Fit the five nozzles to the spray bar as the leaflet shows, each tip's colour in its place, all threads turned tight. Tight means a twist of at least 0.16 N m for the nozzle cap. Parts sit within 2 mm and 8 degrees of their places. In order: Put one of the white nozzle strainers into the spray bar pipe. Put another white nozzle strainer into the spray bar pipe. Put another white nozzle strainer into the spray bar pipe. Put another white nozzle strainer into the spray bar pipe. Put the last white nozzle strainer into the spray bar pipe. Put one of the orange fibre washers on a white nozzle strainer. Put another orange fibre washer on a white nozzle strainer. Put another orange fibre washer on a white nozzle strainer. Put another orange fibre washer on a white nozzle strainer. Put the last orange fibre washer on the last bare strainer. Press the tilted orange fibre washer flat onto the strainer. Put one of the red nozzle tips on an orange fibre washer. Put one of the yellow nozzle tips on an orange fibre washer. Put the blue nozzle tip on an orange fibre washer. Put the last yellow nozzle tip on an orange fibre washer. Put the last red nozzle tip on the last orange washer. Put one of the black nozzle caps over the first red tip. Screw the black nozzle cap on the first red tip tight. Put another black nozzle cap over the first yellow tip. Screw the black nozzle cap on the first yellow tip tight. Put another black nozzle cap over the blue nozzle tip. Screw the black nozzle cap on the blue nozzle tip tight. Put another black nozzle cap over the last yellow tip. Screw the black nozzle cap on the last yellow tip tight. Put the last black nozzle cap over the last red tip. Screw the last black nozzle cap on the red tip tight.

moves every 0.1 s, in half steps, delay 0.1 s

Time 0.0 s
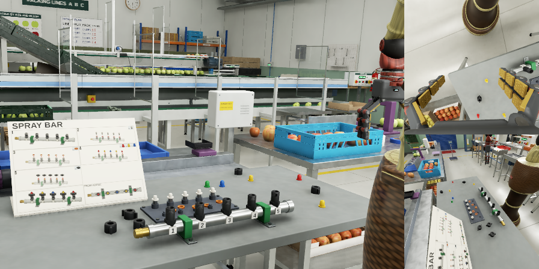C510 R641551557500600500402500479132e634404487

R501496498
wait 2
Re498510499
Re498514495
R500496496e498516493
Re498516493
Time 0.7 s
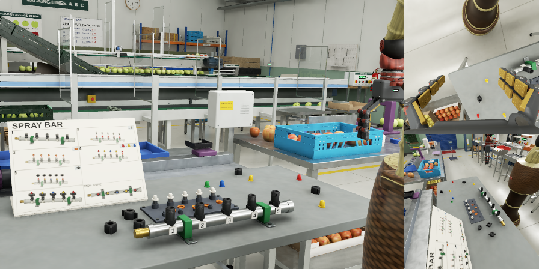C510 R641551557500600500402500479132e634405485

Re497520490
Re498524489
Re497524486
Re498524489
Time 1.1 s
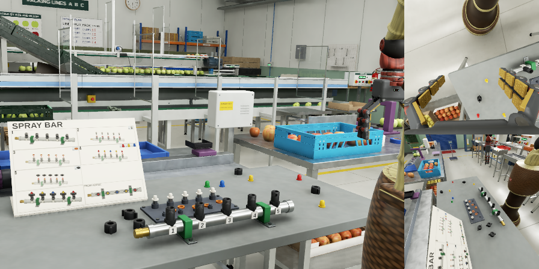C510 R641551557500600500402500479132e633409481

Re498524489
R500496500e497524490
Re497524490
Re497524490
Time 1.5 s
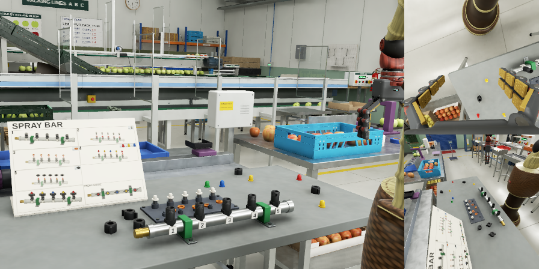C510 R640551557500600500402500479132e633413478

Re497524490
Re499524491
Re498524493
Re498524493
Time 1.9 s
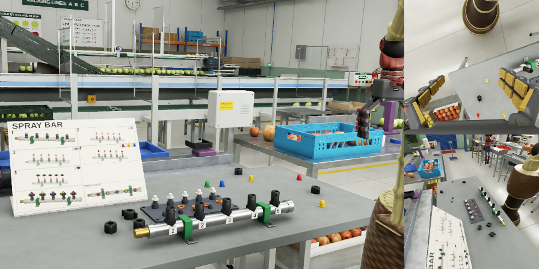C510 R640551557500600500402500479132e633418474

Re498524493
Re498524493
Re498524493
Re498524493
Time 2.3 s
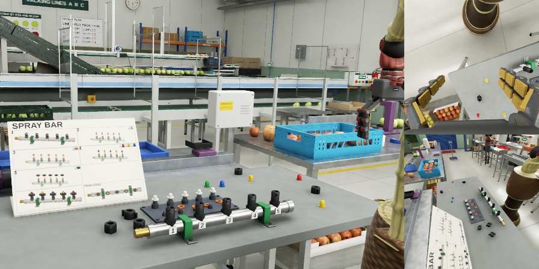C510 R640551556500600500402500479132e632422471

Re498524493
Re498524495
R501498498e498524495
Re498524495
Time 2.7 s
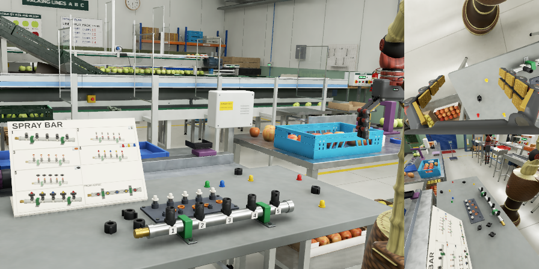C510 R640551557500600500402500479132e632427468

Re500524496
Re500524496
R501498498e499520497
Re499514502
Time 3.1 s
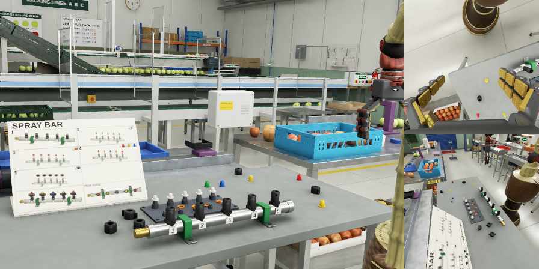C510 R640551556500600500402500479132e632431465

hold
hold
hold
B501500501
B505502504
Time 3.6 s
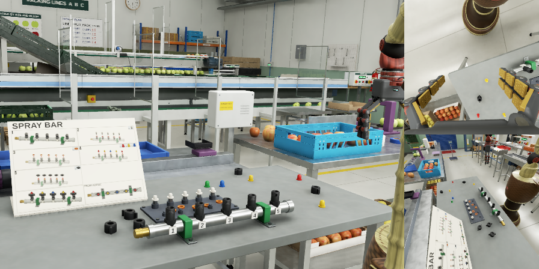C510 R640551557500600500402500479132e632432465

B511503508
B517505512
B522507516
B527509519
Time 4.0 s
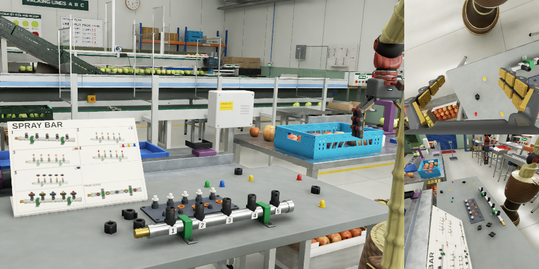C510 R634551562500600500403500477132e627432472

B531510522
B535511525
B538512528
B541513529
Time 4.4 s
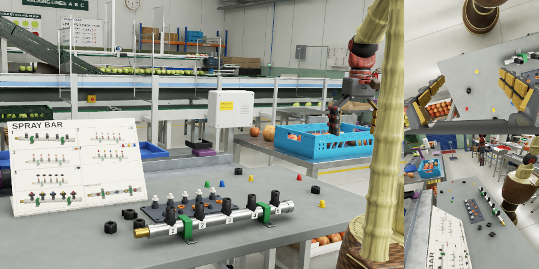C510 R618551574500600500405500470132e616432484

B542514530
B542514531
B541513530
B540513529
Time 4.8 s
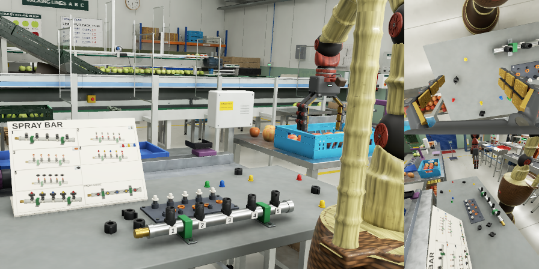C510 R594551589500600500408500462132e601432499

B539512528
B536511526
B532510523
B527509519
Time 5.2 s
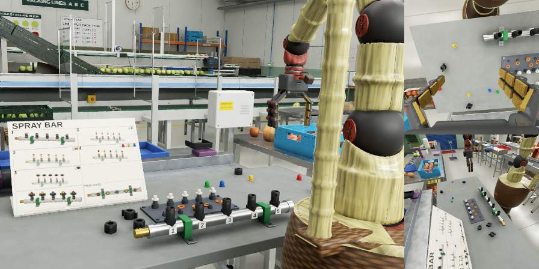C510 R573551600500600500411500454132e587432510

B522507516
B517505513
B512504509
B506502504
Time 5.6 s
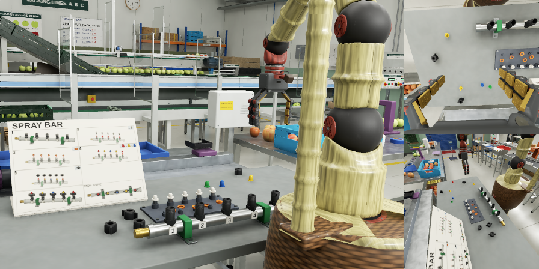C510 R560551605500600500413500451132e580432515

R501498498
hold
hold
hold
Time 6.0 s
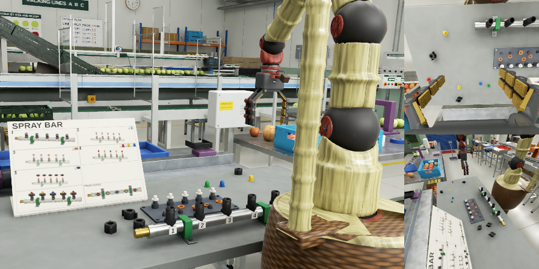C510 R559551605500600500413500450132e579432515

hold
hold
hold
hold
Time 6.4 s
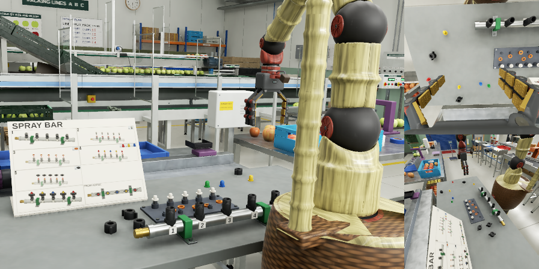C510 R559551605500600500413500450132e579432516

R486502491500500500460
R469510485500500500460
R442520473500500500460
R419528463
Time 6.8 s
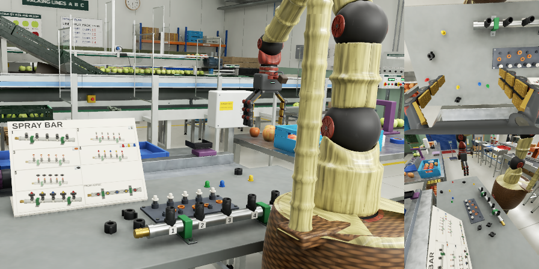C510 R555553603500600500413500450132e577432516

R407534455
R404536453500500503460
R403534455500500503460
R403534455500500503460
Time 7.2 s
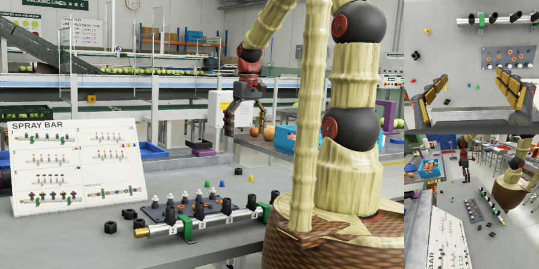C510 R535561595501600500413501451112e570434516

R403536455500500503460
R403536455500500503460
R404536456499500502460
R404536456499500502460
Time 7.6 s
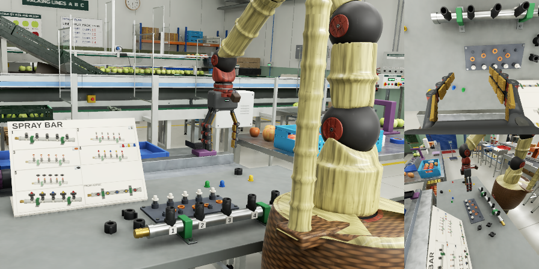C510 R514569585501600500413501451092e560437517

R404538456500500503460
R404538456500500503460
R404538456499500504460
R406540457499500504460
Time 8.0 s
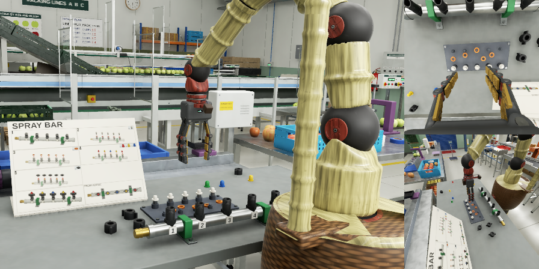C510 R493577576502600500413502451067e547442519

R408540458500500503460
R410540458
R427538466
R449534477
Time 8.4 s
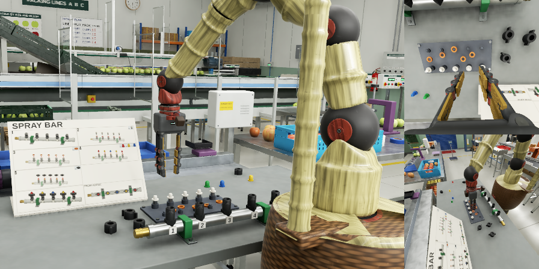C510 R473587568501600501413501451031e534450519

R476530488
R495526496
R503522500
R504512501
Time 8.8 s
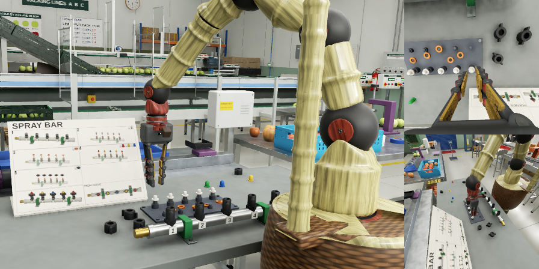C510 R468594565501600500413501451022e530453521

R503504500
hold
hold
hold
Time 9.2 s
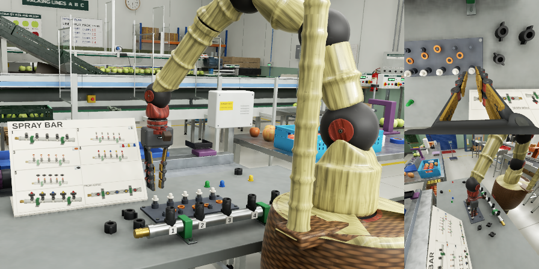C510 R468595566500600500413500451022e530454521

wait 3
R504494498
R506492499
hold
hold
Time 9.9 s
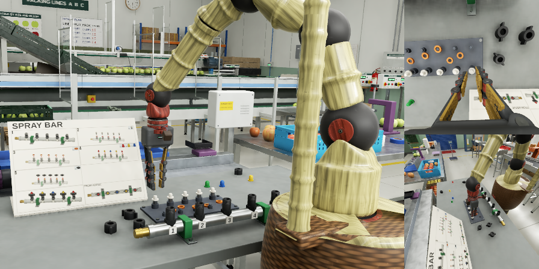C510 R468594566500600500413500451022e531453521

hold
R502504501
R502508501
R502512501
R500514503
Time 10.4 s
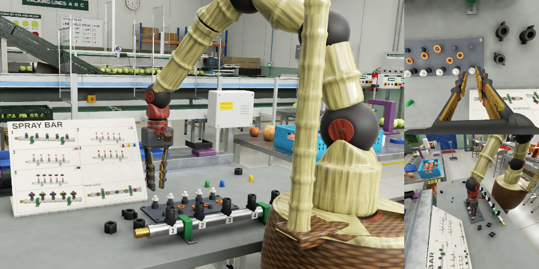C510 R468596566500600500413500451022e530455522

R502526501
R503532500500500500485
R503526500
R503512500
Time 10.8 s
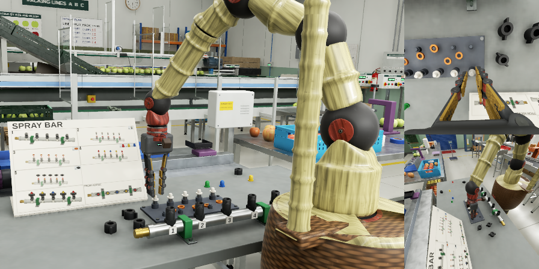C510 R468602566500600500413501451022e527458524

hold
hold
hold
hold
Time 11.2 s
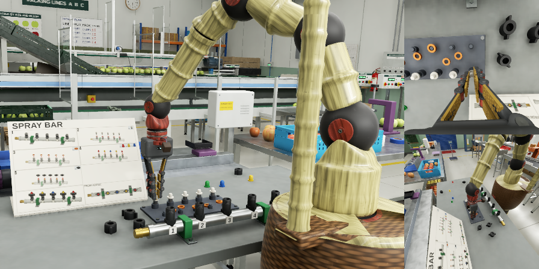C510 R468603566500600500413500451011e527458524

hold
R503496500500500500496
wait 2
R501480498
R504460495
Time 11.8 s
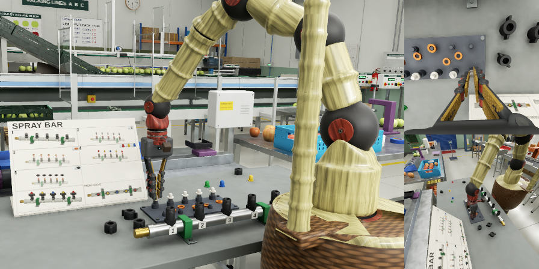C510 R468603566500600500413501451010e527458524

R508446478
R515442456
R520440431
R525442415
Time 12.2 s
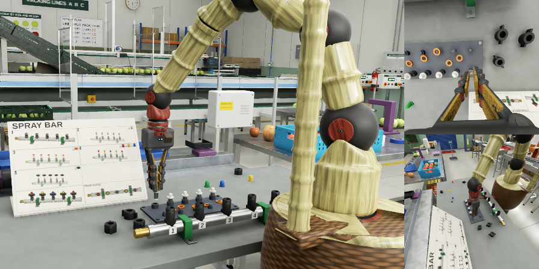C510 R469593560500600501413500451010e534449516

R527446406
R530448403
R530452403
R528454402
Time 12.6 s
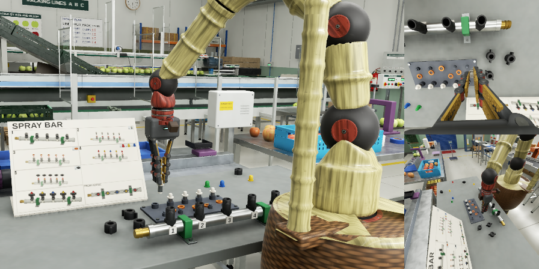C510 R475582540500600502413501451010e544440502

R528458402
R527464406
R523478424
R519492445
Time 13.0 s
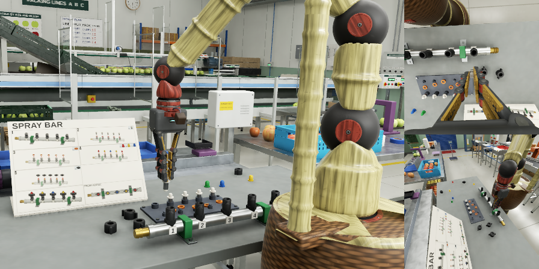C510 R480574520500600502413501451010e554434492

R510508472
R505516491497500500500
R503516500
R503508500
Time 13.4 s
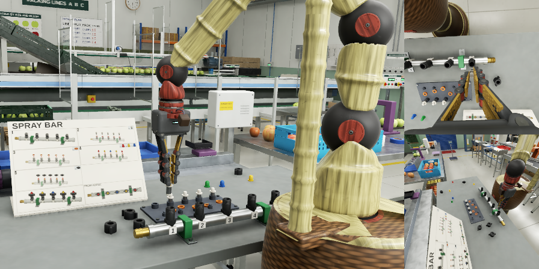C510 R482576515500600500413500451010e553435492

R504502498
hold
hold
hold
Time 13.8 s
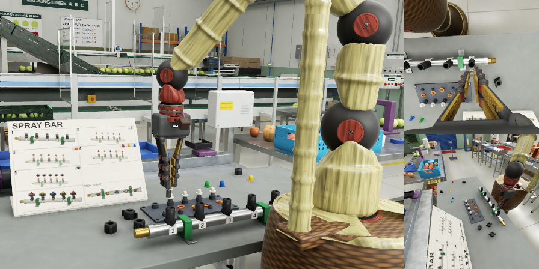C510 R482578515500600500413500451010e553435492

hold
R505502494
R509506489
R511510486
R509512486
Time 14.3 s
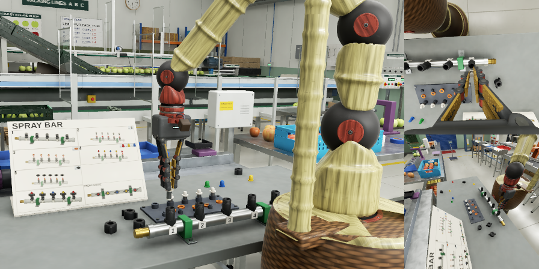C510 R483579514500600500413500451010e552435491

R508514491
R507512495
R504510498
R504510498
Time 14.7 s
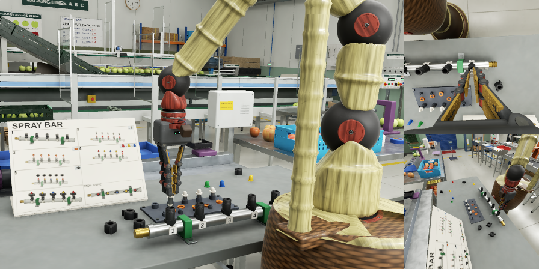C510 R483582512500600500413500451010e551436492

R504516498
R504520498
R501522498
R501522498
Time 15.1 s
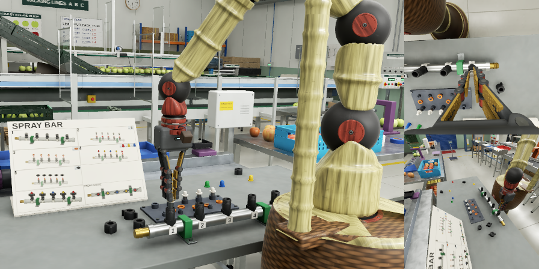C510 R483586512500600500413500451010e548438493

R503516500
R503508500
hold
hold
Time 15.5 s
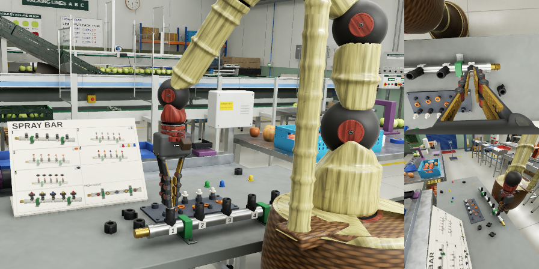C510 R483590512500600500413500451010e546439493

R504500498500500500510
R504500498500500500509
hold
hold
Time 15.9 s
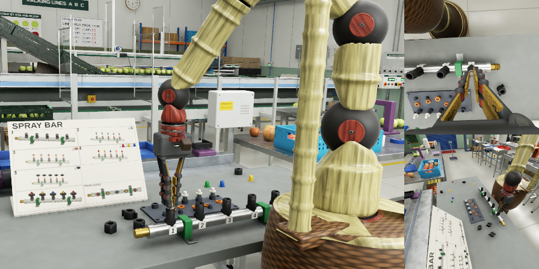C510 R483590512500600500413500451014e546439493

hold
hold
hold
hold
R503482500
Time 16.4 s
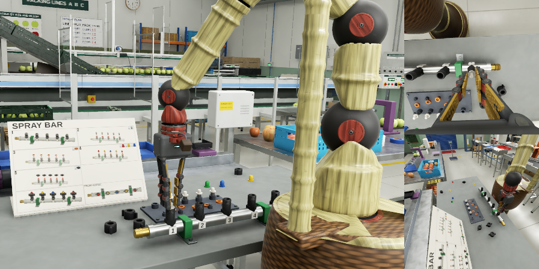C510 R483590512500600500413500451019e546439493

R502468504500500500503
R500458526
R500462551
R497476583
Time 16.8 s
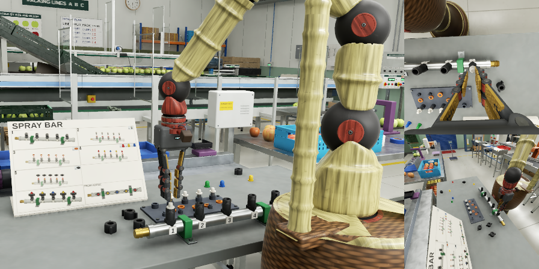C510 R483583517500600500413500451019e550437494

R495490604
R495502614
R493508616
R495512614
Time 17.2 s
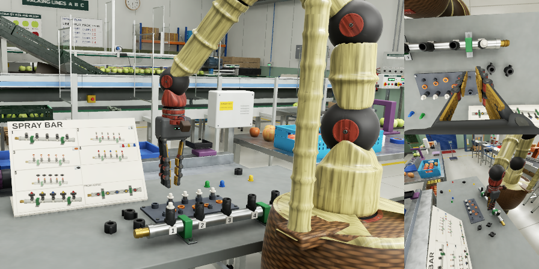C510 R481583541500600499413499451022e546440505

R496514613
R496518613
R497522608
R498526588
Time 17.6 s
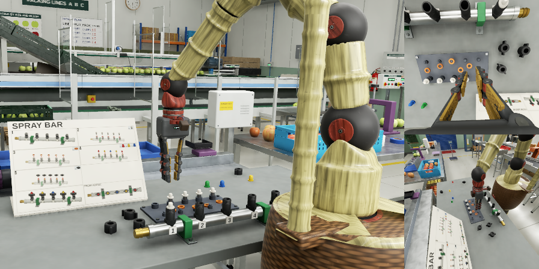C510 R480587564500600499413500451022e540447518

R498528563
R499528533
R501526508
R503520497
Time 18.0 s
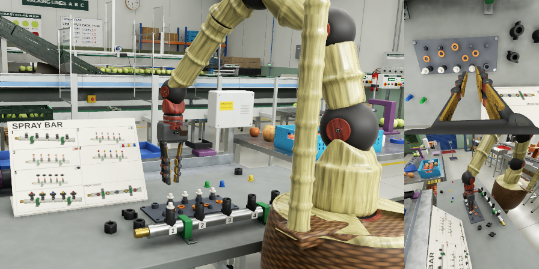C510 R479594573500600499413500451022e537452524

R503512497
hold
R503500500
hold
